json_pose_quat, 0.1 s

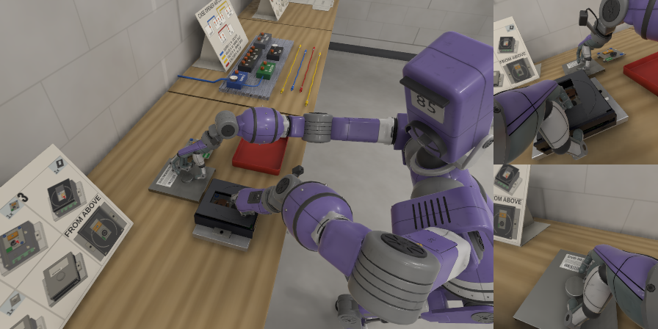R 768 40 880, -1 47 -88, 100 1 -1, 34, tips 14 13 108, 16 79 108, 6 43 74, -10 40 66. L 523 120 913, 0 -29 -96, -100 -1 0, 25, tips 16 -19 107, 17 -75 107, 6 -45 63, -10 -43 55. Base. Camera 411 643 1603, 18 -70 -69, -96 -28 4
{"right": {"position": [0.768, 0.040, 0.880], "rotation": [0.174, -0.685, -0.687, -0.166], "gripper": 0.034, "thumb": [0.014, 0.013, 0.108], "index": [0.016, 0.079, 0.108], "middle": [0.006, 0.043, 0.074], "ring": [-0.010, 0.040, 0.066]}, "left": {"position": [0.523, 0.120, 0.913], "rotation": [0.103, 0.705, -0.694, 0.103], "gripper": 0.025, "thumb": [0.016, -0.019, 0.107], "index": [0.017, -0.075, 0.107], "middle": [0.006, -0.045, 0.063], "ring": [-0.010, -0.043, 0.055]}, "base": [0.000, 0.000, 0.000]}

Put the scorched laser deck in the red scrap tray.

{"right": {"position": [0.767, 0.041, 0.904], "rotation": [0.174, -0.685, -0.688, -0.166], "gripper": 0.031, "thumb": [0.015, 0.015, 0.107], "middle": [0.006, 0.044, 0.074], "ring": [-0.010, 0.040, 0.065]}, "left": {"position": [0.524, 0.122, 0.928], "gripper": 0.010, "thumb": [0.017, -0.031, 0.104], "index": [0.018, -0.064, 0.103], "middle": [0.006, -0.045, 0.062], "ring": [-0.010, -0.042, 0.056]}}
